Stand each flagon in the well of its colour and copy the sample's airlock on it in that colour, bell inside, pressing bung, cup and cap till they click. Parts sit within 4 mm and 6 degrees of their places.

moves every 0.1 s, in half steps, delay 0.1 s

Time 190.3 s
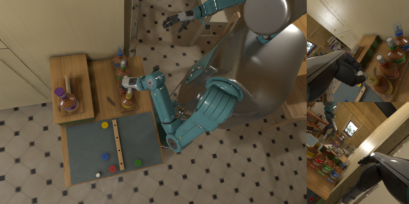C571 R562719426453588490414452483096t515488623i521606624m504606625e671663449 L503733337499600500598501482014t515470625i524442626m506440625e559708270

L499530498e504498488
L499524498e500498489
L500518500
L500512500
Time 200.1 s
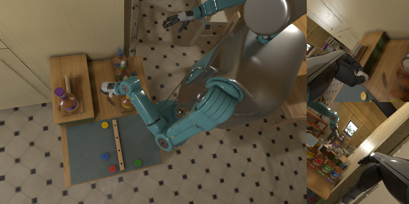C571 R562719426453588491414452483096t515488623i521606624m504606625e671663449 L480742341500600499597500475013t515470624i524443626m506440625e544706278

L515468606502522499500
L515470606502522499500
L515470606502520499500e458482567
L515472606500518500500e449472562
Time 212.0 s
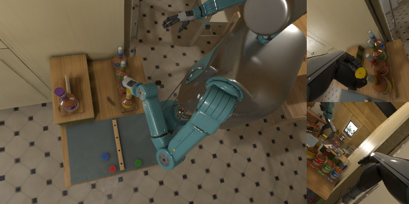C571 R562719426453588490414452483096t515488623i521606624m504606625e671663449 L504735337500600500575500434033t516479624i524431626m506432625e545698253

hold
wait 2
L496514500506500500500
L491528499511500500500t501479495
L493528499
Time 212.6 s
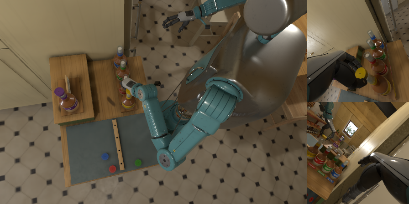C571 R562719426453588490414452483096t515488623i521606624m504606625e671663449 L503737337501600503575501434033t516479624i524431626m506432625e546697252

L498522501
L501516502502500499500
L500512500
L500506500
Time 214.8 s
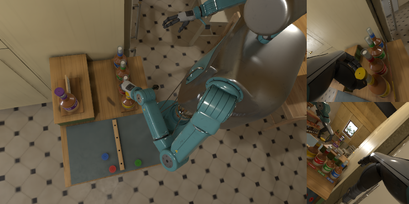C571 R562719426453588490414452483096t515488623i521606624m504606625e671663449 L503744338500600505576503435037t514482624i524430625m506431625e549698251

Lt500504500i500493500m500493500
hold
Lt501501500
Lt501499500m500498500
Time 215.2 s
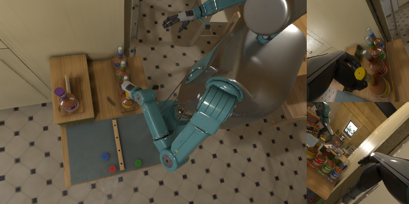C571 R562719426453588490414452483096t515488623i521606624m504606625e671663449 L503744338500600505575503434047t514485624i523423626m506424625e549698251

L500498500t501499500i500499500m500498500
L500488500t500506500i500493500m500493500
L499474498t500508500i500491500m500491500
L496468491
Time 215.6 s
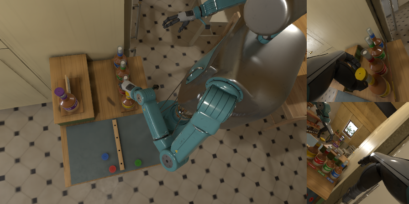C571 R562719426453588490414452483096t515488623i521606624m504606625e671663449 L503742338500600505575503434054t515488624i523419626m506419625e549698251

L492470480
L483484457500490500500
L476498434500480500500
L472512421499470498500
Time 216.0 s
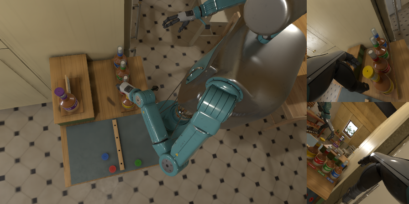C571 R562719426453588490414452483096t515488623i521606624m504606625e671663449 L500738331500600506579503438063t515492624i523414626m507414625e548695247

L474520420499466498500
L476524425497462499500
L478524431498462501500
L483524436498462501500
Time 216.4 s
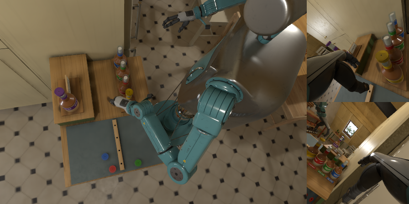C571 R562719426453588490414452483096t515488623i521606624m504606625e671663449 L495742315500600505591502460063t515492624i523414626m507414625e555692241

L484524440500464500500
L486524443499464498500
L486524445497462499500
L486524445497462499500
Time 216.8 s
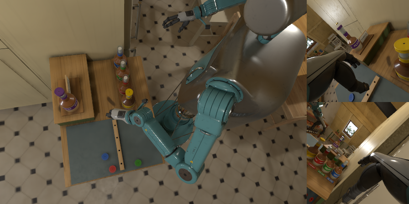C571 R562719426453588490414452483096t515488623i521606624m504606625e671663449 L491747302499600505599501485063t515492624i523414626m507414625e563693241

L487524447498464501500
L490524448498464501500e522512517
L490524450497462499500
L490524450499462498500
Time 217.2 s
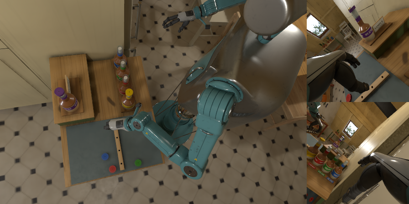C571 R562719426453588490414452483096t515488623i521606624m504606625e671663449 L489752291499600504599501512063t515492624i523414626m507414625e569696244

L490526450500462500500
L490526450498464501500
L490524450497464499500
L492524449497462499500
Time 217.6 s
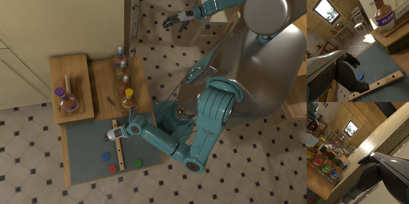C571 R562719426453588490414452483096t515488623i521606624m504606625e671663449 L486757280498600503592500539063t515492624i523414626m507414625e572700249

L492526449498462501500
L492528449500464500500
L493528447499464498500e490510517
L493530447497462499500e485510517
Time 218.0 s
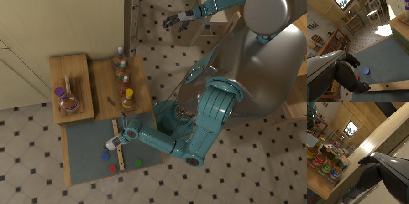C571 R562719426453588490414452483096t515488623i521606624m504606625e671663449 L485763269499600502578500562063t515492624i523414626m507414625e573703255

L493532445497462499500e484510519
L494534442499464498500
L495536439500464500500
L496540437498464501500
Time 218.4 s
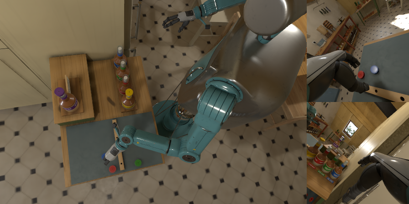C571 R562719426453588490414452483096t515488623i521606624m504606625e671663449 L483770257499600501559499581063t515492624i523414626m507414625e569705259

L496546432497464499500
L496554432497466499500
L497558434498470501500
L500552452498482501500
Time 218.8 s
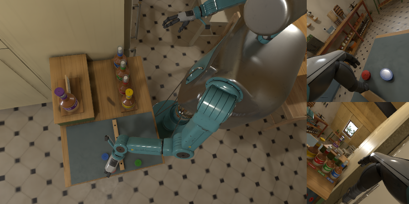C571 R562719426453588490414452483096t515488623i521606624m504606625e671663449 L482782242500600500534500594063t515492624i523414626m507414625e559706263

L500540474
L500522489
L501508497500500500500
hold
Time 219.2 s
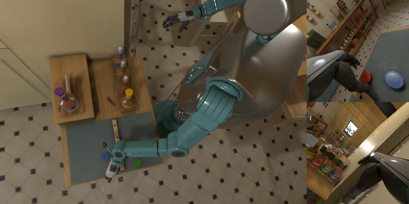C571 R562719426453588490414452483096t515488623i521606624m504606625e671663449 L483787238500600500531500595063t515492624i523414626m507414625e556706264

L500500500
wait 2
L500520500t500497500i500501500m500501500
L500540500t500492500i500507500m500507500
L500544500t500487500i500511500m500512500
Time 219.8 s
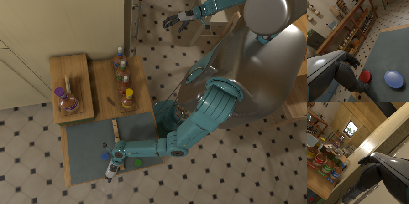C571 R562719426453588490414452483096t515488623i521606624m504606625e671663449 L483790238500600500531500595061t515491624i523415626m507415625e555706265

L500534500500502500500t500488500i500511500m500512500
L500520500t500490500i500512500m500512500
Lt500491500i500513500m500512500
Lt500497499i500501499m500501499
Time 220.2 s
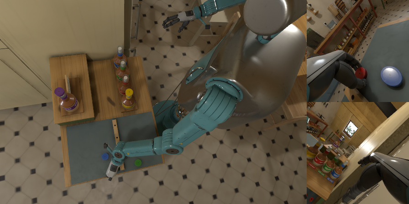C571 R562719426453588490414452483096t515488623i521606624m504606625e671663449 L482796238500600500532500595036t515480625i524429626m507428626e550705267

Lt501485496i499503498m500504497
Lt503474492i499508497m499508496
Lt503473492i499512497m499512496
Lt502477493i499513497m499513496
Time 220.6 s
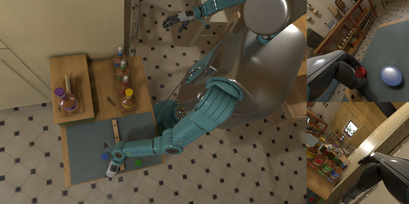C571 R562719426453588490414452483096t515488623i521606624m504606625e671663449 L483796238500600500532500595033t516476624i524429625m506428625e550705267

Lt501483496i499510498m500511497
hold
L501490502
L499474503
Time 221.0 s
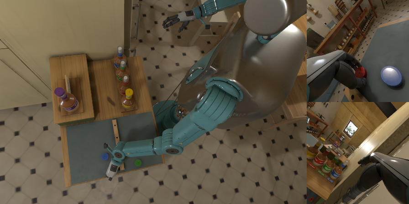C571 R562719426453588490414452483096t515488623i521606624m504606625e671663449 L483796238500600500532500595033t516477624i524429625m506428625e550705267

L497454514500502500500
L493436535500508500500e538502487
L490428556499514498500t501480495e539502491
L491430573499520498500t501477494i498511498m500512497e533504497
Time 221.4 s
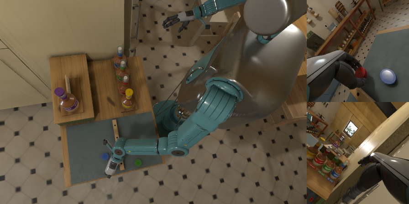C571 R562719426453588490414452483096t515488623i521606624m504606625e671663449 L481785243499600500535500594033t516477624i524430625m506429625e556706265

L491434584500526500500t501474492i498513497m500513496
L491436590500530500500t502473492m500514496
L494442591502534499500m499514495
L495444593502536499500
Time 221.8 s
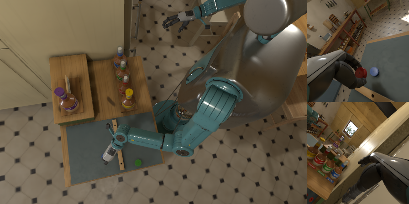C571 R562719426453588490414452483096t515488623i521606624m504606625e671663449 L480771260499600500552501585033t515477624i524430625m507429625e563707265

L498448591499536498500
L500452591499536498500
L502454590502536499500e497498497
L503456587502536499500
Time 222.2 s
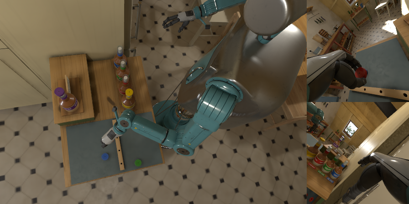C571 R562719426453588490414452483096t515488623i521606624m504606625e671663449 L480760280500600499573500569033t515477624i524430625m506429625e565707266

L505458587500538500500
L505460587500538500500
L509462587502536499500t501480495i499510498m500511497
L511462586502536499500t501482495i499509498m500510497
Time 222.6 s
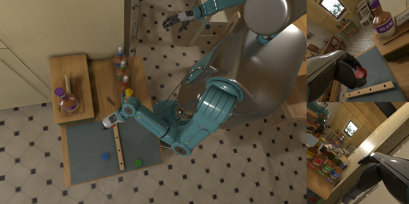C571 R562719426453588490414452483096t515488623i521606624m504606625e671663449 L481752298500600499589500546033t515477624i524430625m506429625e563707267

L512462588500536500500
L515462589500536500500e476502514
L519462594502536499500e473502518
L522462597502536499500t501480495i499510498
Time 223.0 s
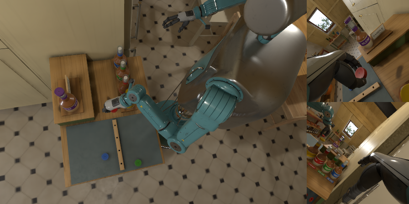C571 R562719426453588490414452483096t515488623i521606624m504606625e671663449 L484743317500600499598501521033t515477624i524430625m506429625e560708270

L523462599502536499500t501481496i499509498
L525464600500534500500
L530468600500530500500
L534472600502526499500e469498545
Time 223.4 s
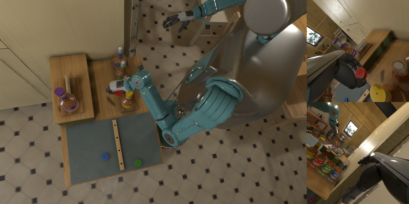C571 R562719426453588490414452483096t515488623i521606624m504606625e671663449 L490736338499600499600501496033t515477624i524430625m506429625e555709277

L536480593502522499500e461494537
L533492582499516498500t501480494i499510497m500511496e460492534
L527504560500510500500t501477493i498511497m500512496e472494527
L517514536t502474492i498512497m500513495e491498515
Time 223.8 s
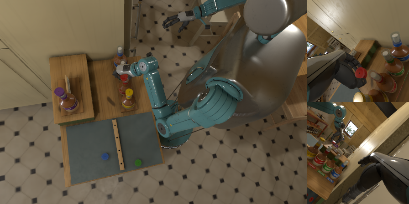C571 R562719426453588490414452483096t515488623i521606624m504606625e671663449 L497733356500600499598500482033t515477624i524430625m506429625e547708286

L509516516t502473492i498513497m500514495
L502508506t501480495i499509498m500511497
Lt501482495m500510497
Lt501481495
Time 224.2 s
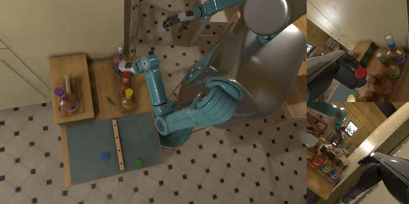C571 R562719426453588490414452483096t515488623i521606624m504606625e671663449 L499735360499600500598501481033t515477624i524430625m507429625e547708289

hold
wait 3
L500516500496500502500
L499530503493500505500
L500530504493500505500
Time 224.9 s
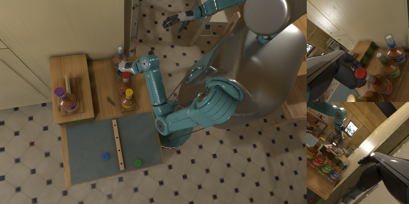C571 R562719426453588490414452483096t515488623i521606624m504606625e671663449 L498736359499600499598501481033t515477624i524430625m507429625e547708288

L501522502497500503500
L500516500
L499512498
hold
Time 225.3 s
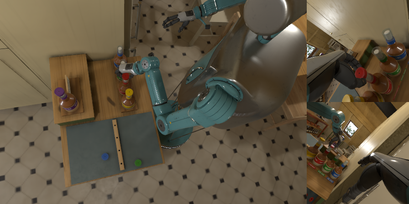C571 R562719426453588490414452483096t515488623i521606624m504606625e671663449 L498741360496600496598503481033t515477624i524430625m507429625e548708289

L500502500
hold
hold
L502510499
L504518498
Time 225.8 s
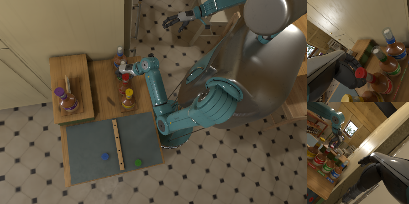C571 R562719426453588490414452483096t515488623i521606624m504606625e671663449 L498742360496600496598503481033t515477624i524430625m507429625e548708288

L503520497
L505522496t502480495m499511496
Lt502477494i499511498m499512496
Lt502475492i499512497m500514495
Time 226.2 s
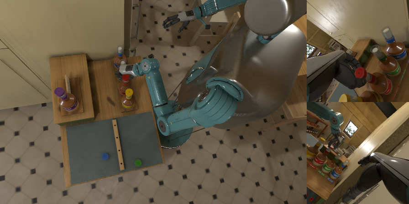C571 R562719426453588490414452483096t515488623i521606624m504606625e671663449 L498744360496600497598504481033t515477624i524430625m506429625e549708288

Lt502473492i498513497
hold
hold
L501510497t501484496i499508498m499509497
L500504500t500497500i500501500m500502500
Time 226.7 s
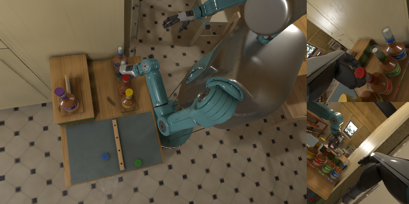C571 R562719426453588490414452483096t515488623i521606624m504606625e671663449 L499744360496600497598504481032t515477624i523430625m507429624e549708288

L500504500t500501500i500499500m500499500
Lt500501500i500499500m500499500
Lt500501500i500498500m500498500
Lt500502500i500498500m500498500
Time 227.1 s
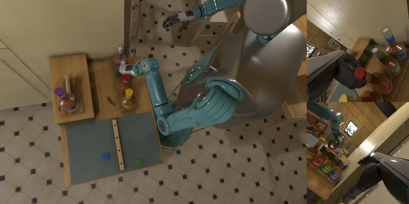C571 R562719426453588490414452483096t515488623i521606624m504606625e671663449 L498744360496600496598503481036t515479624i524428625m507427625e549708288

Lt500504500i500496500m500496500
Lt500503500
Lm500499500
Lt500501500i500499500
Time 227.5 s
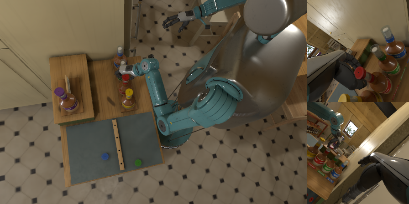C571 R562719426453588490414452483096t515488623i521606624m504606625e671663449 L499744360497600496598503481044t515482624i524424625m507423625e549708288

L500492500t500506500i500495500m500496500
L500476500t500510500i500490500m500491500
L500462494
L502456484
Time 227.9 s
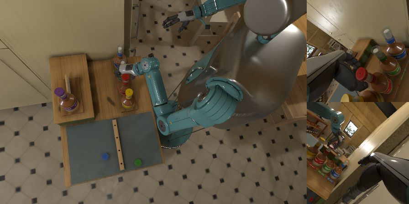C571 R562719426453588490414452483096t515488623i521606624m504606625e671663449 L499741360496600496598503481057t515489624i524417625m507417625e548708288

L506460463500498500500e495498472
L513472436500496500500e503498445
L517490413499494498500
L519506397499492498500
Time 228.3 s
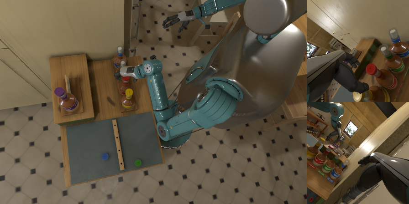C571 R562719426453588490414452483096t515488623i521606624m504606625e671663449 L500734350496600497598503483063t515492624i524414625m507414625e548708282

L521518392500492500500
L521524392502490499500
L522530394502490499500
L520534395499488498500
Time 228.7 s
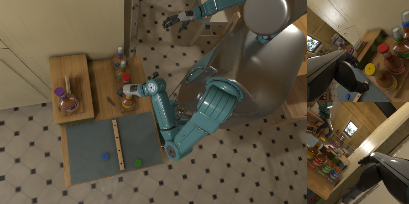C571 R562719426453588490414452483096t515488623i521606624m504606625e671663449 L504738327497600498599502489063t515492624i524414625m507414625e556705261

L520538395499488498500e542448407
L521538397500488500500e540440413
L521540397502488499500
L519544397502486499500
